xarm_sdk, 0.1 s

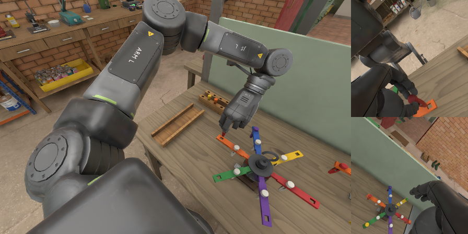R 415 -287 510, 0 0 -100, 100 0 0, 96, tips 15 -12 123, 21 106 124, 4 106 125, -13 107 122, -28 104 102. L 395 147 194, 0 1 -100, 100 1 0, 10, tips 15 -33 124, 24 -58 126, 6 -59 126, -10 -42 56, -22 -42 51. Base. Head 45 48. Camera 58 55 588, 45 47 -75, 71 -71 -2
right.set_servo_cartesian([415.2, -286.9, 509.7, 179.9, 0.0, 89.9])
right.set_gripper_position(850)
right.move_thumb(15.0, -12.0, 123.1)
right.move_index(21.1, 105.6, 124.2)
right.move_middle(4.0, 106.3, 125.3)
right.move_ring(-12.5, 106.7, 121.6)
right.move_little(-28.1, 104.4, 102.2)
left.set_servo_cartesian([395.4, 147.1, 194.3, 179.8, -0.5, 90.4])
left.set_gripper_position(90)
left.move_thumb(15.1, -33.4, 124.0)
left.move_index(24.5, -57.8, 125.6)
left.move_middle(5.8, -59.5, 125.5)
left.move_ring(-10.0, -42.5, 56.0)
left.move_little(-21.8, -41.7, 50.5)
base.move(0.0, 0.0, 0.0)
head.move(45.0, 48.1)

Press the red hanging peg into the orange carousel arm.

right.set_servo_cartesian([416.0, -286.6, 509.4, 179.9, 0.1, 89.9])
left.set_servo_cartesian([395.3, 146.4, 183.3, 179.8, -0.1, 90.8])
left.set_gripper_position(0)
left.move_thumb(15.9, -45.9, 120.3)
left.move_index(22.7, -52.1, 123.5)
left.move_middle(5.5, -52.6, 122.6)
left.move_ring(-10.5, -42.0, 56.7)
left.move_little(-21.4, -41.7, 50.5)
head.move(44.9, 48.0)
